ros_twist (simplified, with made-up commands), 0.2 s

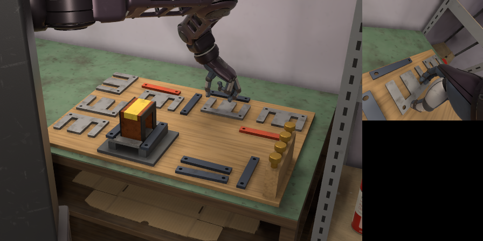R 416 -519 63, 3 13 -99, -26 -96 -13, 46, tips 12 10 105, 20 68 105, 6 69 105, -8 34 55, -18 32 50. Base. Camera -756 -202 700, 85 -15 -51, -17 -98 1

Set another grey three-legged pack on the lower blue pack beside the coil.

twist: {linear: {x: 0.010, y: -0.063, z: -0.016}, angular: {x: -0.37, y: 0.12, z: -0.92}}
gripper: {position: 0.046}
thumb: {thumb_x: 0.000, thumb_y: 0.000, thumb_z: 0.000}
index: {index_x: 0.000, index_y: 0.000, index_z: 0.000}
middle: {middle_x: 0.000, middle_y: 0.000, middle_z: 0.000}
ring: {ring_x: 0.000, ring_y: 0.000, ring_z: 0.000}
little: {little_x: 0.000, little_y: 0.000, little_z: 0.000}
cmd_vel: {linear: {x: 0.000, y: 0.000}, angular: {z: 0.00}}
